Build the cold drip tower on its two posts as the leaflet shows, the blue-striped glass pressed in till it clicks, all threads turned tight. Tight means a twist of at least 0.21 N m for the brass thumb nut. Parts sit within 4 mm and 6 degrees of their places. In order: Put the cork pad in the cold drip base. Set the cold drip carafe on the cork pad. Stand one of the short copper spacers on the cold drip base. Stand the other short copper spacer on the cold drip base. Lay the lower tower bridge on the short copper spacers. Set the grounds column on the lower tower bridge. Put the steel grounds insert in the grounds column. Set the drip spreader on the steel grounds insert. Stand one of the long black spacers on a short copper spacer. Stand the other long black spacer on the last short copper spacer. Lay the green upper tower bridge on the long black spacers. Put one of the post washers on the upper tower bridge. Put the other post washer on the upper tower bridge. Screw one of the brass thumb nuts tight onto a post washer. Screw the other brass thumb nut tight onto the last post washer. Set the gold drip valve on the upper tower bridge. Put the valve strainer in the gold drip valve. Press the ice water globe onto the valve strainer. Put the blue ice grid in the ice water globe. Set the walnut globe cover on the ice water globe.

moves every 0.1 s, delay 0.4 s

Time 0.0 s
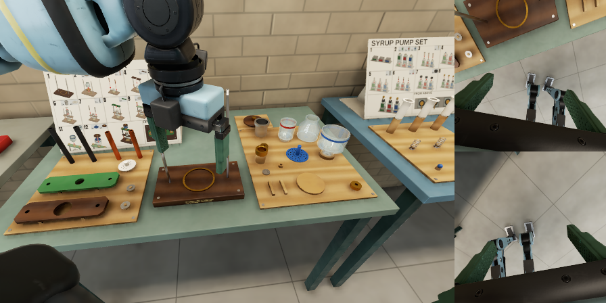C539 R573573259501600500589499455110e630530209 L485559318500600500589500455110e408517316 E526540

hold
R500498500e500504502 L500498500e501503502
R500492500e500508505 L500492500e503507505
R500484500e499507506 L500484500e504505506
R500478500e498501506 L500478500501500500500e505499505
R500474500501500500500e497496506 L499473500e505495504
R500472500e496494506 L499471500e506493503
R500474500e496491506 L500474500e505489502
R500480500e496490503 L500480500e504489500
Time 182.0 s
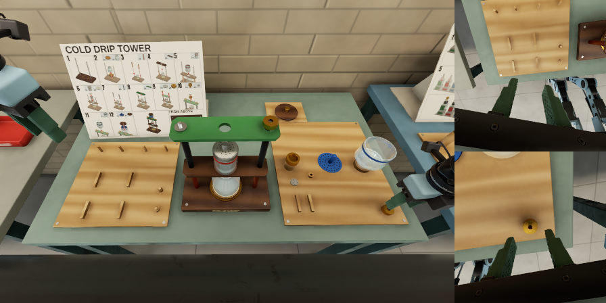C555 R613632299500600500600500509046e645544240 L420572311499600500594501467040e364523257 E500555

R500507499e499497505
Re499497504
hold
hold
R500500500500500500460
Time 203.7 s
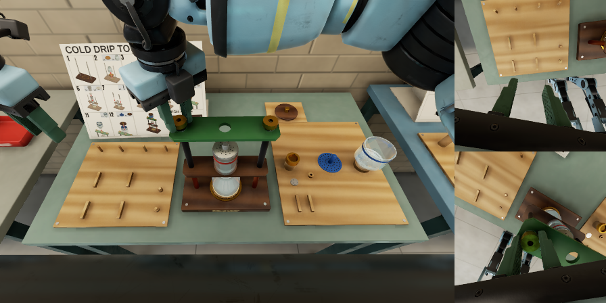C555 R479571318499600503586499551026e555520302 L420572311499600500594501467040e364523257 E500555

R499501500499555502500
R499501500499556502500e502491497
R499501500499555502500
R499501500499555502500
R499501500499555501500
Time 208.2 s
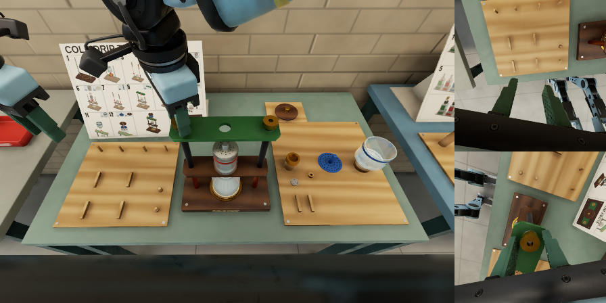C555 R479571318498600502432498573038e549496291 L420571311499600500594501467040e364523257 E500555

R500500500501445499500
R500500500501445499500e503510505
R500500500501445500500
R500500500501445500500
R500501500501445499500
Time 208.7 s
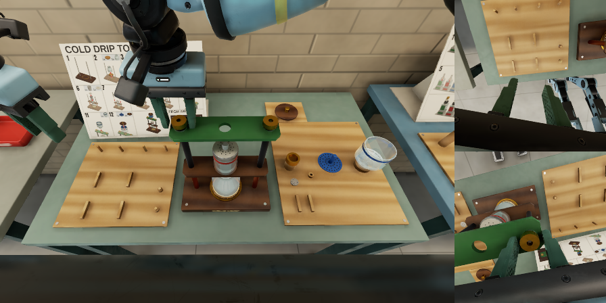C555 R479571318499600502402499478038e552504296 L420571311499600500594501467040e364523257 E500555

R500500500501445499500
R500500500501444500500
R500500500501444500500e503508503
R500500500501445500500
R500500500502445499500
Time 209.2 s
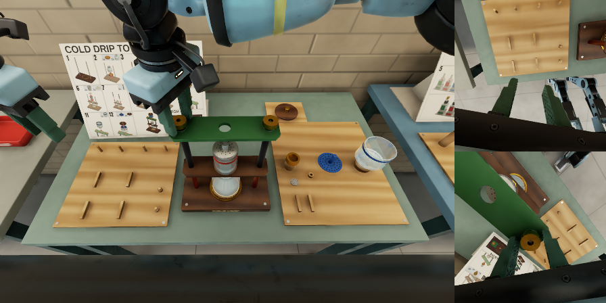C555 R479571318499600502470501405038e554511299 L420571311499600501594501467040e364523257 E500555

R500500500502445499500
R500500500501445499500
R500500500501445499500e501507502
R500501500501445499500
R500500500501445499500
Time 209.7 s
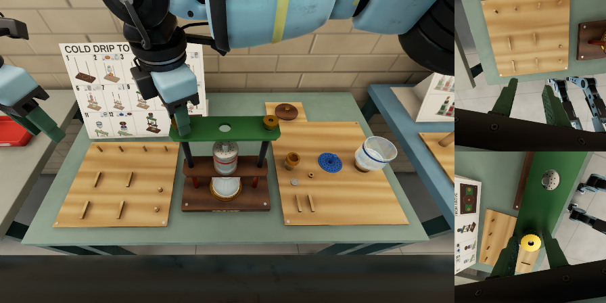C555 R479571318499600502568503427038e555516301 L420571311499600501594501467040e364523257 E500555

R500500500501445500500
R500500500501445500500
R500500500501445499500e498504501
R500500500501445499500
R500500500501445499500
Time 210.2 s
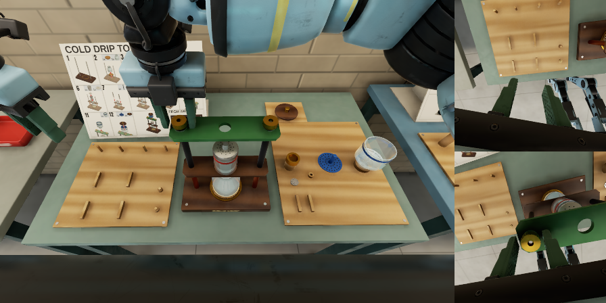C555 R479571318498600502598501522038e555521302 L420571311500600500594501467040e364523257 E500555

R500500500501457499500
R500500500501475500500
R500500500501489500500
hold
hold
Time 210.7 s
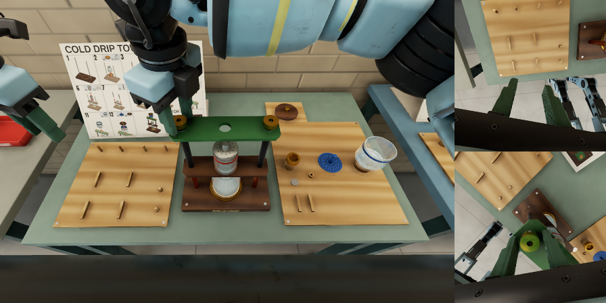C555 R479571318499600502537499593038e555524303 L420571311499600500594501467040e364523257 E500555

R500500500500501500462
hold
hold
hold
hold
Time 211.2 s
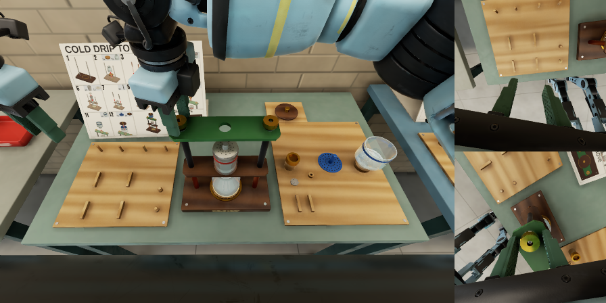C555 R479571318498600502528498596038e555524303 L420571311499600501594501467040e364523257 E500555

R500500501499514500500
R500500501499537500500
R500500500499551501500e502491498
R500500500499555501500
R500500500498556501500
R500501500498556501500
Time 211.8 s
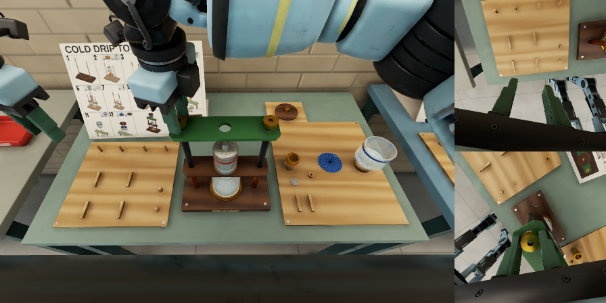C555 R479571318499600502542499591027e554523303 L420571311499600501594501467040e364523257 E500555

R500501500498555502500
R499501500499555502500
R499501500499555502500e501490498
R499501500499555502500
R499501500499555501500
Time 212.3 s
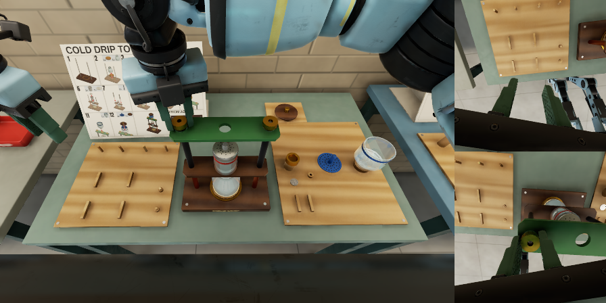C555 R479572318500600502600500509027e554520302 L420572311499600500594501467040e364524257 E500555

R499501500499555501500
R499501500499555502500
R499501500499555501500e500489496
R499501500499556501500
R499501501499556501500
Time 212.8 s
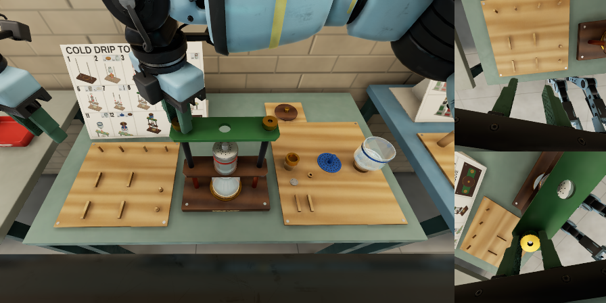C555 R479572318499600502558502418027e554516301 L420572311499600500594501467040e364524257 E500555

R499501501499555501500
R499501501499555501500
R499501501499555501500
R499501501499555501500e496486493
R499501501499555501500
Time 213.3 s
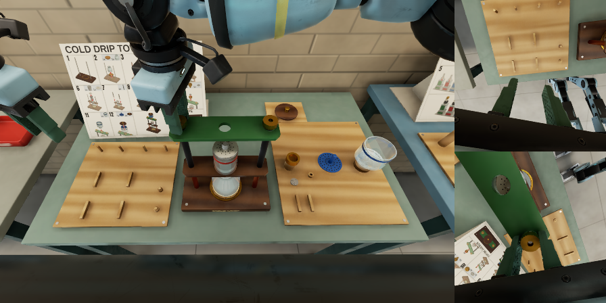C555 R479572318499600502458501409027e554510299 L420571311499600501594501467040e364523257 E500555

R499501501499556501500
R499501501499556501500
R499501501499555502500
R499501501499555502500
R500501501499555501500
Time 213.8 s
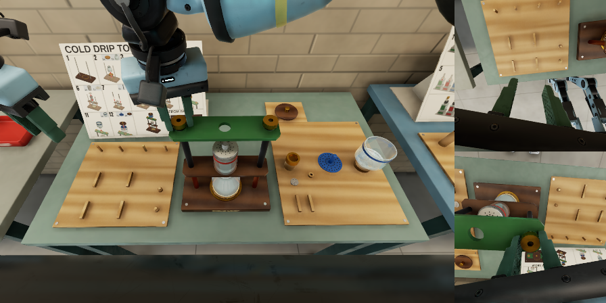C555 R479571318499600502400499491027e551502295 L420571311499600501594501467040e364523257 E500555

R500501501499555501500e492484489
R500502501499555501500
R500502501500546500500
R500502501500532500500
R500501501500518500500
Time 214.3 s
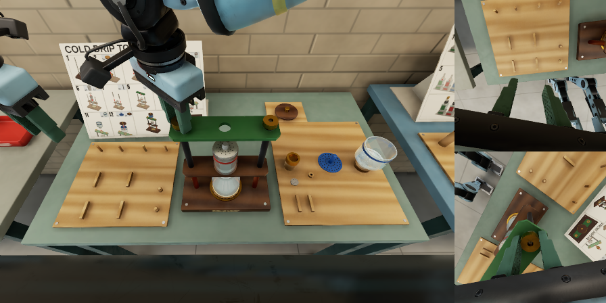C555 R479571318499600502442498582027e548495291 L420571311499600500594501467040e364523257 E500555

R500501501500507500500
hold
hold
R500501501500499500511
hold
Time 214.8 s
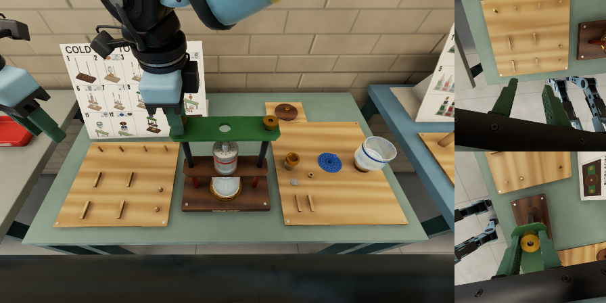C555 R479572318499600502502498600027e545492287 L420572311499600500594501467040e364523257 E500555

R500501500
R500500499500500500500
R500500499500495500500
R500500500500474500500
R500500500501454500500
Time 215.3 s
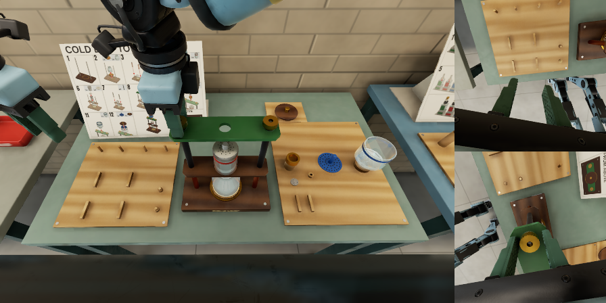C555 R479572318499600502502498600038e545492287 L420571311499600500594501467040e364523257 E500555

R500500500501446499500
R500500500501445499500
R500500500501445499500
R500500500501445500500
R500500501501445500500
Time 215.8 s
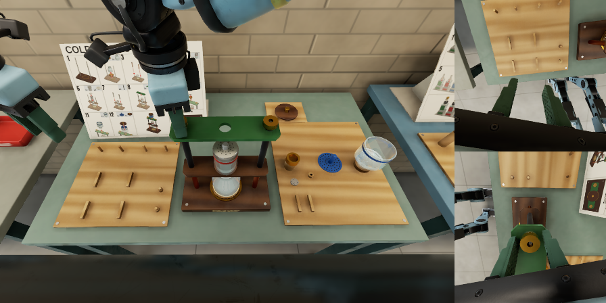C555 R479572318498600502456497590038e548496291 L420571311499600501594501467040e364523257 E500555

R500500500501445499500e504511506
R500500500502445499500
R500500500501445500500
R500500500501445500500
R500500500501445499500
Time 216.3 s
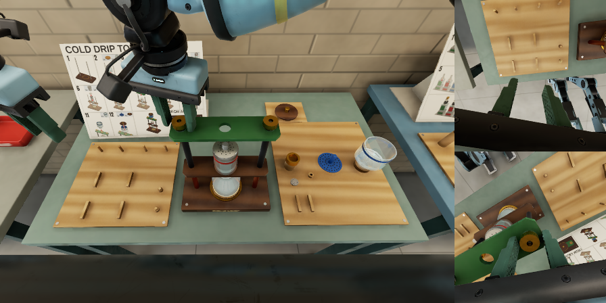C555 R479572318498600502400498507038e552504296 L420571311499600501594501467040e364523257 E500555

R500500500501445499500e501510504
R500500500501445500500
R500500500501445500500
R500500500501445499500
R500501500502445499500e501506502
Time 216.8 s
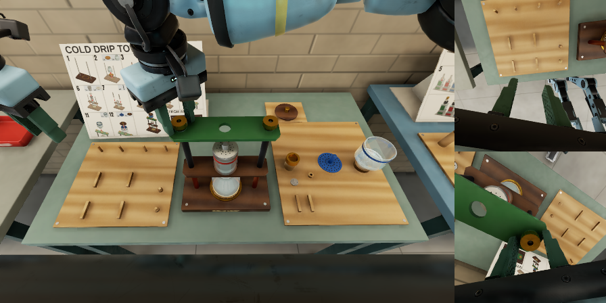C555 R479572318499600502444501417038e554510299 L420572311499600500594501467040e364524257 E500555

R500500500502445500500
R500500500501445499500
R500500500501445499500
R500500500501445499500
R500500500501445499500
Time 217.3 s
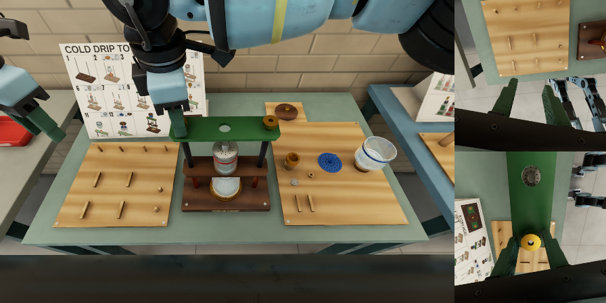C555 R479572318499600503544503410038e555515301 L420571311500600501594501467040e364523257 E500555

R500500500501445499500
R500500500501448500500e501503501
R500500500501463500500
R500500500500479499500
R500500500500490499500
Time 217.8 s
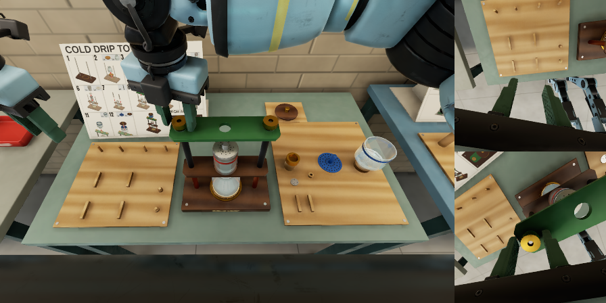C555 R479572318499600502600501503038e555521302 L420571311499600500594501467040e364523257 E500555

hold
hold
R500500500500501500462
hold
hold
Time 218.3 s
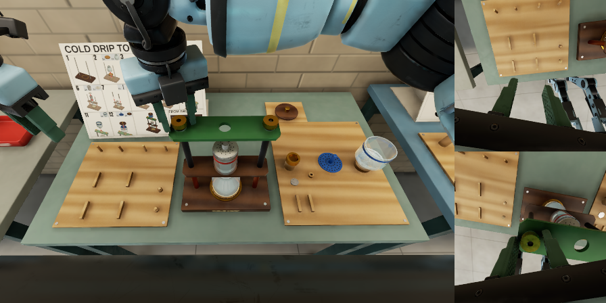C555 R479571318499600502591500541038e555521302 L420571311499600501594501467040e364523257 E500555

hold
hold
R500500500500514501500
R500500500499537501500
R500500500499551501500
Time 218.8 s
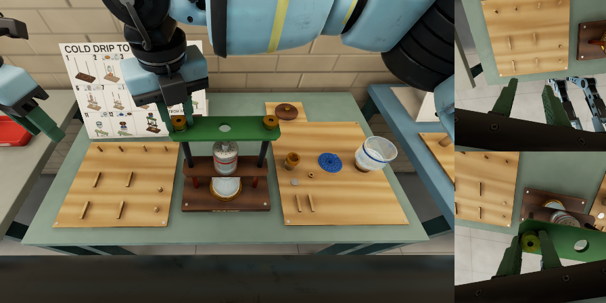C555 R479571318499600502591500541027e555521302 L420571311499600500594501467040e364523257 E500555

R499500500499555501500
R499500500499555501500
R499500500499555502500
R499500500499548502500e501492498
R499500500499537501500
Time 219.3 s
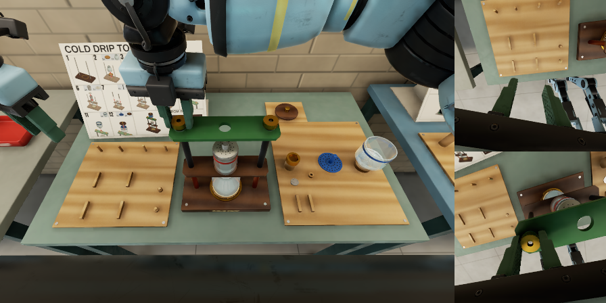C555 R479571318499600502597501475027e554519302 L420571311499600500594501467040e364523257 E500555

R499500500500530501500
R499500500500528501500
R499500500500527501500
R499500500500527501500
R498500500499527501500
